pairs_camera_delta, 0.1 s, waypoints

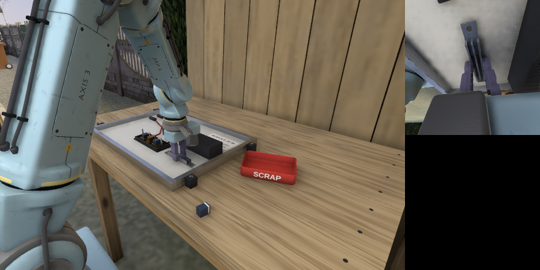R -73 61 681, 1 92 40, 71 -29 65, 17. Camera 344, 0 -92 -40

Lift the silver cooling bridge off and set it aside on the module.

grip=+10
